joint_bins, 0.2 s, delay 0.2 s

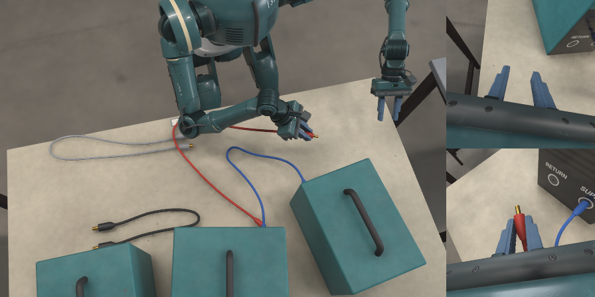R joints 45 12 -39 112 -137 90 8, 485 25 168, 42 53 -73, 78 -62 0, 16. L joints 54 69 -50 113 -113 54 19, 543 285 173, 68 -28 -68, -39 -92 -1, 36. Torso joints 356. Base. Camera 826 -407 1323, -33 14 -93, 42 91 -2

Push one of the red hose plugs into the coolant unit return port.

128 128 128 128 128 128 128 0 128 128 128 128 128 128 128 84 128 128 132 129
